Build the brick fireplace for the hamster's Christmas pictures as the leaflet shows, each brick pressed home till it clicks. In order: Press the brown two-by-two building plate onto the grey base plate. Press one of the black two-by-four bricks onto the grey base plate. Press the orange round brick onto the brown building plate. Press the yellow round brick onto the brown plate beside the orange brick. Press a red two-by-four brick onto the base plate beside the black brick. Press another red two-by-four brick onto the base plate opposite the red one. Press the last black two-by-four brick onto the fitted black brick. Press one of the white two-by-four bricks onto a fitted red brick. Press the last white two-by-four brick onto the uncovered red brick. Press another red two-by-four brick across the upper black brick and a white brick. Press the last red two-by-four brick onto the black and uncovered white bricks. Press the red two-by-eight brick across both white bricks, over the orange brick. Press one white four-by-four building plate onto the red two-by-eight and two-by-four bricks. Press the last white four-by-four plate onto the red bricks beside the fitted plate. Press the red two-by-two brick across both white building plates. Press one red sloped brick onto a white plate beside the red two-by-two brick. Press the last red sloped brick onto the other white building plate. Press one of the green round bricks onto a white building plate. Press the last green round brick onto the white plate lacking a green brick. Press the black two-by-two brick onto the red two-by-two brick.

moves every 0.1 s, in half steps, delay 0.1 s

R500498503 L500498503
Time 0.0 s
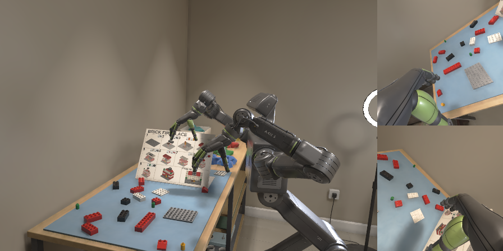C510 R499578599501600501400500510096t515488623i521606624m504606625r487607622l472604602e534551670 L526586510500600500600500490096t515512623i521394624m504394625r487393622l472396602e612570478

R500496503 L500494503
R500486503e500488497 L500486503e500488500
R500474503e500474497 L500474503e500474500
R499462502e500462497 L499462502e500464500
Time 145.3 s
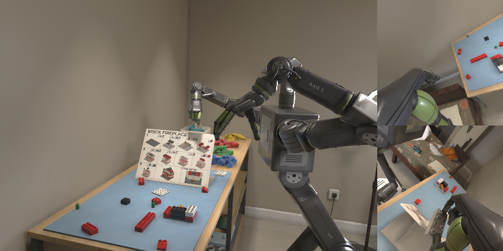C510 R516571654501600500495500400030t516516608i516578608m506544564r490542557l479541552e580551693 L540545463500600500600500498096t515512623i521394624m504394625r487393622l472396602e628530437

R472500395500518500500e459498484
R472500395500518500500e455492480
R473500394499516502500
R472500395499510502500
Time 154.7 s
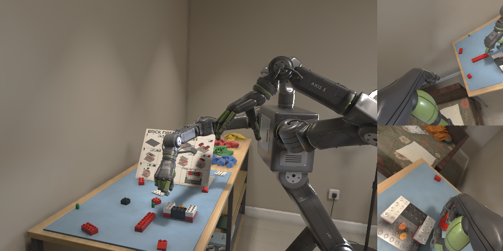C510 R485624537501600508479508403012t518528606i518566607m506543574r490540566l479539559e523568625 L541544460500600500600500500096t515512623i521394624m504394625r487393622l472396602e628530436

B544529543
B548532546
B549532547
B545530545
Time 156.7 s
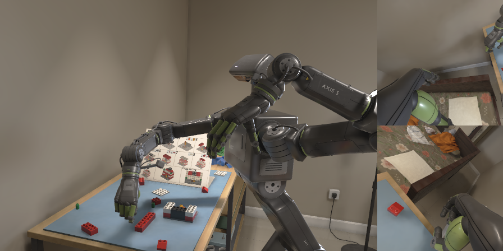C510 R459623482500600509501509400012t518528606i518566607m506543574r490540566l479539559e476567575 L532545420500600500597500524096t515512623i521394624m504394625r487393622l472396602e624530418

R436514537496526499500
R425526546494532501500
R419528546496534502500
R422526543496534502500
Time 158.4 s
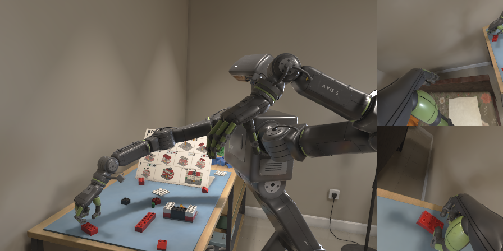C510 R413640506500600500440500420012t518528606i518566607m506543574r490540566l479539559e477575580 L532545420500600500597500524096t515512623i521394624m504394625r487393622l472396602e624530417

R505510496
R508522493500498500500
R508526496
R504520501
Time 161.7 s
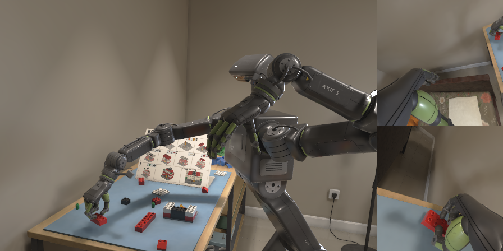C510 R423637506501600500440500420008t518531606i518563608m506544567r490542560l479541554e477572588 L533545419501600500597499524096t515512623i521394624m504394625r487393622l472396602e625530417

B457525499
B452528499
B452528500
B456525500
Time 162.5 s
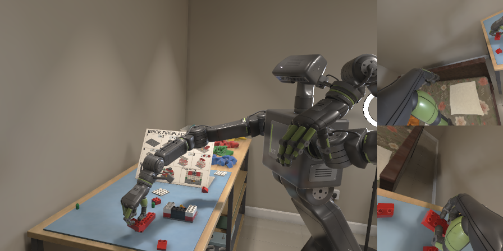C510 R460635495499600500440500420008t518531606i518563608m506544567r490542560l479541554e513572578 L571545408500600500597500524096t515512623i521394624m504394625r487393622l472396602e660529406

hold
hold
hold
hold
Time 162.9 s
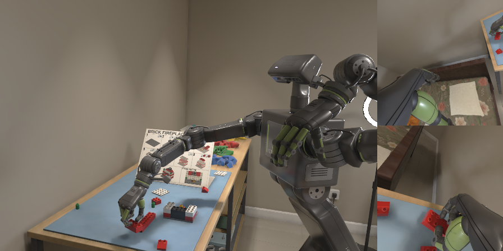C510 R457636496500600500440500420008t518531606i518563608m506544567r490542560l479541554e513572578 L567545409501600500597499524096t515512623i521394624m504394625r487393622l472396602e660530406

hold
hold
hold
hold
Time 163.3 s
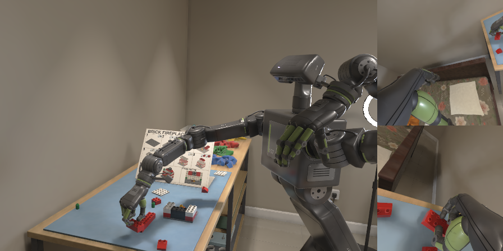C510 R458636495500600500440500420008t518531606i518563608m506544567r490542560l479541554e513572577 L569545409500600500597500524096t515512623i521394624m504394625r487393622l472396602e661530406

R511486508500498500500
R524476518500496500500
R545478537500490500500
R564486554500484500500
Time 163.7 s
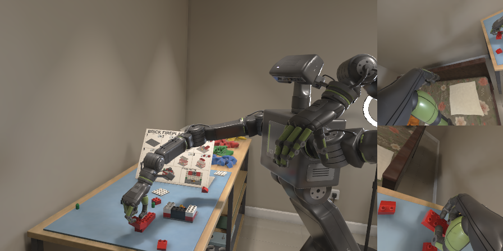C510 R462633498500600500442500418008t518531606i518563608m506544567r490542560l479541554e513570581 L569545409500600500597500524096t515512623i521394624m504394625r487393622l472396602e661530406

R575490563500480500500i501496498
R580492564500480500500t499502499e522488587
R580492564500480500500t499503499i501495497m500500499r500500499
R581492565500480497500m500500498r500501498l500500499
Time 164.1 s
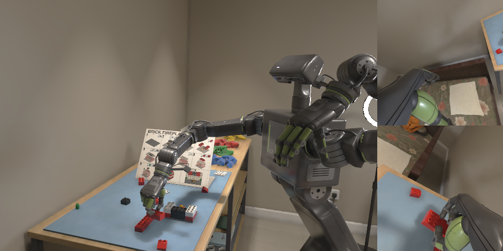C510 R478631511499600500454500411008t517531606i518563608m506544567r490542560l479541554e516569599 L569545409500600500597500524096t515512623i521394624m504394625r487393622l472396602e661530406

R581496565500478497500t500504498m500500497l500501498
R581496565501478498500t500505498i501494497r499501498
R578496562501480498500m500501498r499501498l500501498
R572498557500482497500e539488558
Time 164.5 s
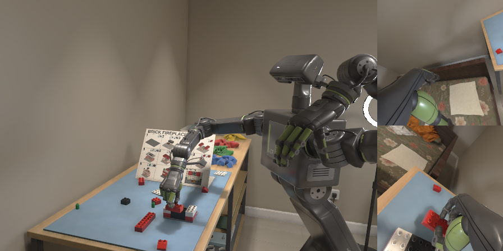C510 R495630524499600500468500405008t517531607i518562607m506544564r490543557l478542552e524567616 L569545409500600500597500524096t515512623i521394624m504394625r487393622l472396602e660530406

R554504541500486497500e530492540
R532508524500490500500e517494523
R514508511t501504498i501495498m500500499r500500499e507496510
R504502505t501502499i501497499m500499500r500499500e503502502
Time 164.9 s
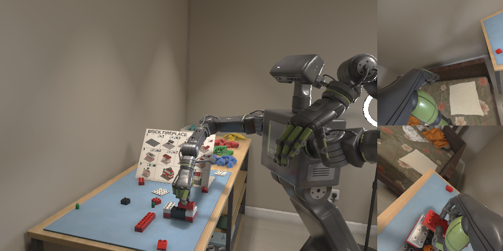C510 R505631532499600500477500403008t517531607i518562607m506545563r490543556l478542551e531565626 L569545409500600500597500524096t515512623i521394624m504394625r487393622l472396602e660530406

R500498503501500498500t500502499m500499502r500499502l501499502e500500500
Rm500499503r500499503
R500498500m500500503l501499503
R500500500m500500502
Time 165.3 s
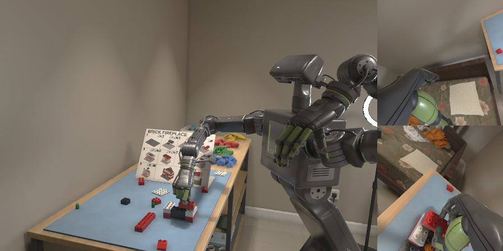C510 R505631532500600500477500403008t517531607i518562608m506544565r490542558l479541553e531565626 L569545409500600500597500524096t515512623i521394624m504394625r487393622l472396602e660530406

R498506499500504500500
R498512499499508502500
R500512500
R502508501500504500500
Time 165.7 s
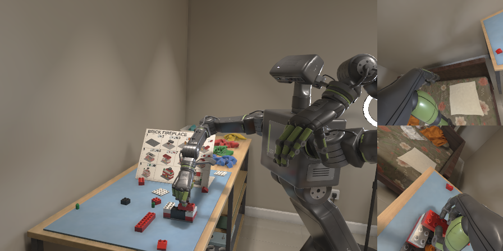C510 R504633532500600500474500404008t517531607i518562608m506544567r490542559l479541554e531566626 L569545409500600500597500524096t515512623i521394624m504394625r487393622l472396602e660530406

R500504503
Rt501502499m500500501r500500501
Rt501503498i500496498m501500500r500499500
Rt501504498m500500499r500500499l500500499
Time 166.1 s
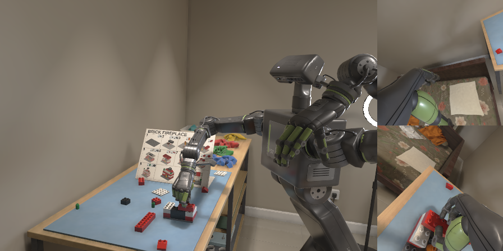C510 R505634532500600500473500404008t517531607i518562607m507544567r490541559l479541554e531567626 L569545409500600500597500524096t515512623i521394624m504394625r487393622l472396602e660530406

R500504503t501505498i501494498m500500498r500501498l500500498
R502510504t501509496i501492496m500500498r500501498
R502520507i502491496m500501498r500501498l500501498
R504526508m500501498
R503532510r500501498
R504538511m500500499
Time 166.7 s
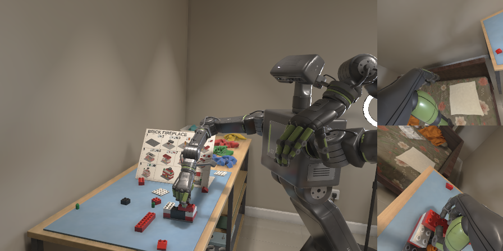C510 R505634532499600499473499404008t517531606i518563607m506545564r490543557l478542552e531567626 L569545409500600500597500524096t515512623i521394624m504394625r487393622l472396602e660530406

R506538512
R506538512
hold
hold
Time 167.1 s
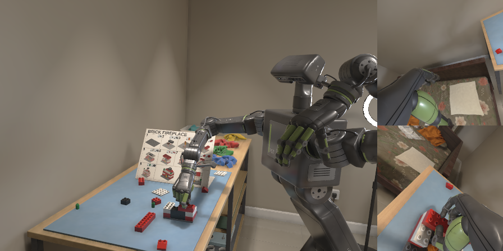C510 R504635532498600498472498404008t517531605i519564606m506545563r490543556l478542551e532568626 L569545409500600500597500524096t515512623i521394624m504394625r487393622l472396602e660530406

R504526508t500504499i500495499
R502514504t500500501i500499500
R502504501t500498500i500502500
R498496499t500497500
R500492497
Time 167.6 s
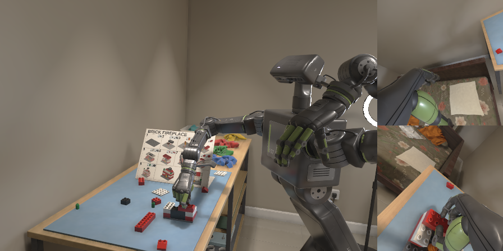C510 R505635532500600500472500404008t517531605i518564605m506545563r490543556l478542551e531568626 L569545409500600500597500524096t515512623i521394624m504394625r487393622l472396602e660530406

R500486500t500498500i500501501m500500501r500499501l500500501
R494476505t500498501m500499504r500498503l501498502
R483468512500504500500i499501501m500499507r500497504l501498503
R455474529500512500500i499501501m500499507r500498506l501497504
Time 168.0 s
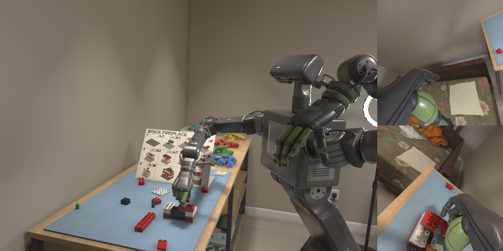C510 R504633532500600500473500404012t517528605i518566606m506545565r490542557l478541552e531566626 L569545409500600500597500524096t515512623i521394624m504394625r487393622l472396602e660530406

R430488545498520499500t500499501i499501501m500500506r500499505l500499505
R416496554498524499500m500500504r500500504
R413498554500524500500m500500503r500500504l500501503
R410498555502524501500t500503499i500498499m500500501r500500502e499488502
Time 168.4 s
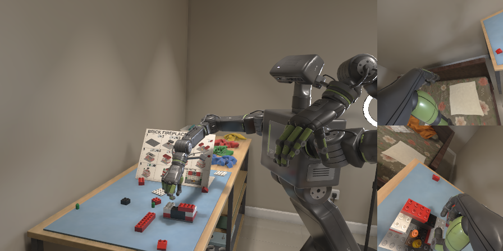C510 R491629540500600500460500408014t517527606i517567607m506544573r490540564l478539557e533564628 L569545409500600500597500524096t515512623i521394624m504394625r487393622l472396602e660530406

R410498555499526502500t501500500i500500501m500500501
R412498556499526502500t500502500i500498500m500500499
R414500560502526501500t501504499i501496499m500500497r500500497l501500498
R419500566502524501500t500499500i500499500m499500500r500500501l501500501
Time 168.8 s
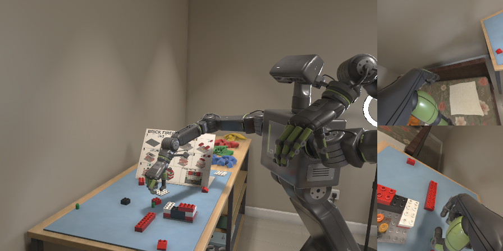C510 R471629552500600499444499417012t517528606i517566608m506544574r490540566l478539559e532563628 L569545409500600500597500524096t515512623i521394624m504394625r487393622l472396602e660530406

R427502573500524500500t500499501m500500502r500500501
R438504581500526500500t500498501m500500502
R446506587500526500500
R454508593500524503500e505498506
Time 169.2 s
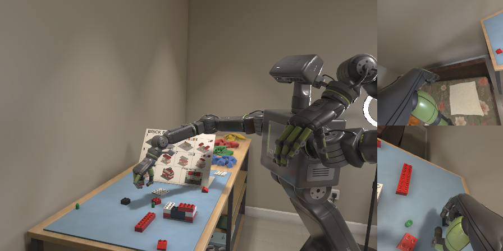C510 R454630568501600500429500430012t517528606i517565608m506543574r490540566l479539560e531565627 L568545409500600500597500524096t515512623i521394624m504394625r487393622l472396602e660530406

R464508596500524503500
R476508600502526501500
R487512603500526500500
R491514604500524500500
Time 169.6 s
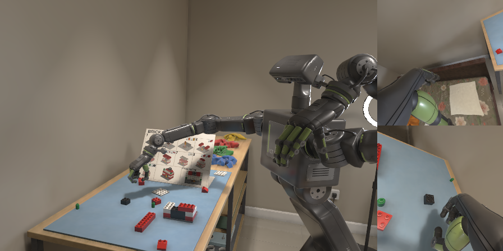C510 R446632589500600500417500444012t517528606i517566608m506543574r490540566l479539560e533565629 L568545409500600500597500524096t515512623i521394624m504394625r487393622l472396602e660530406

R491512604502524501500
R492512602502526501500
R492512602500526500500
R492512600500524500500e501504498
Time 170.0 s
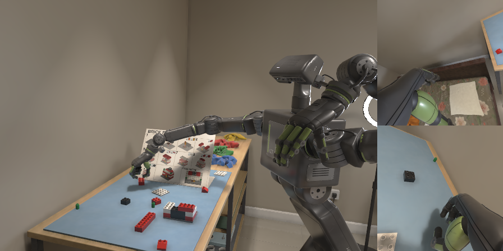C510 R444636611500600500408500461012t517528606i517566608m506543574r490540566l479539560e537567632 L569545409500600500597500524096t515512623i521394624m504394625r487393622l472396602e660530406

R492512590500522500500e496506492
R495514566502516501500e494510491
R498518539502510501500
R499510514
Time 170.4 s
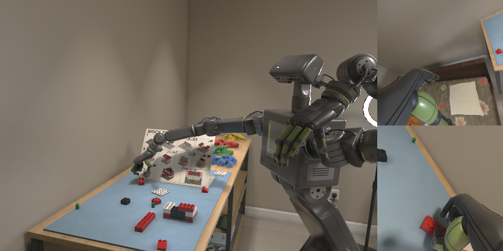C510 R442638629500600499403500475012t517528606i517566608m506543574r490540566l479539560e536568631 L569545409500600500597500524096t515512623i521394624m504394625r487393622l472396602e660530406

R500502503
R502498501500500500500
hold
hold
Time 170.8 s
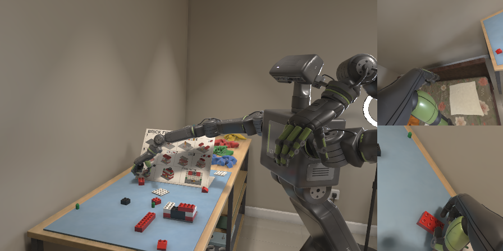C510 R442641633500600500402500478012t517528606i517566608m506543574r490540566l479539560e536570630 L568545409500600500597500524096t515512623i521394624m504394625r487393622l472396602e660530406

R501496498
hold
R502504497
R502516494
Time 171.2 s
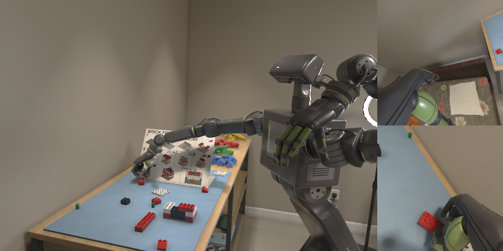C510 R442641633500600500402500478012t517528606i517566608m506543574r490540566l479539560e536570630 L569545409500600500597500524096t515512623i521394624m504394625r487393622l472396602e660530406

R502524491
R501524496
R501518498
hold
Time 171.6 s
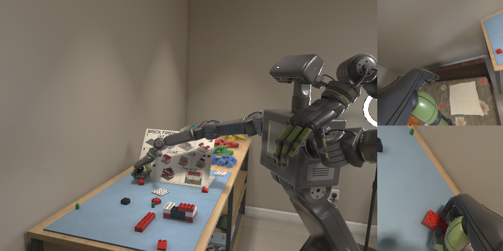C510 R442646631500600500402500478012t517528606i517566608m506543574r490540566l479539560e535572628 L569545409500600500597500524096t515512623i521394624m504394625r487393622l472396602e660530406

hold
Rt500505500i500496501
hold
Ri501495500
Rt500499499i500499499
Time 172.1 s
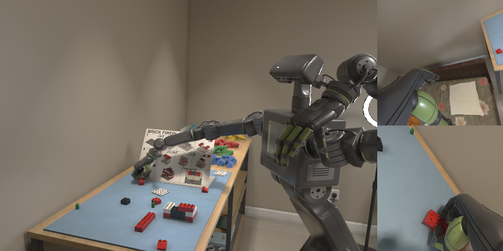C510 R442646631500600500402500478009t517530607i518564608m506543574r490540566l479539560e535573628 L569545409500600500597500524096t515512623i521394624m504394625r487393622l472396602e660530406

Rt500501498i500497498m500500499r500500499l500500499
Rt501504497i501495497m500500497r500500497l500500497
hold
Ri501494498m500500497r500500497l501500497
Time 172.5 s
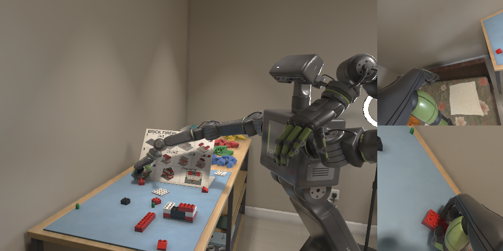C510 R442646632500600500402500478008t518531606i518563607m506544572r490540564l479540558e535573628 L568545409500600500597500524096t515512623i521394624m504394625r487393622l472396602e660530406

Rt500504499i501495499m500500497r500500497l501500498
Rt500502499i501497499m500500497r500500497l500500498
Rm500500497l500500498
R501496498500498500500i501496499m500500497r500501498
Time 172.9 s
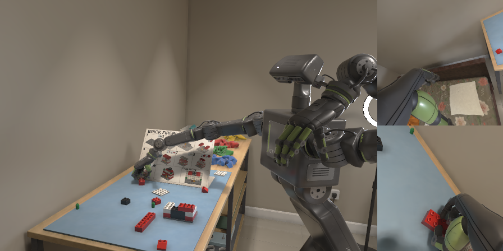C510 R442646632500600500402500478007t518531606i518563608m506544569r490540561l479540555e535573628 L569545409500600500597500524096t515512623i521394624m504394625r487393622l472396602e660530406

R504478495500496500500t500503498l500501498
R506458489500492500500t499502499m500501498r500501498
R517448465500484500500t499501499i500497498m500501499r499501499
R531450436500474500500m500500501r499501500
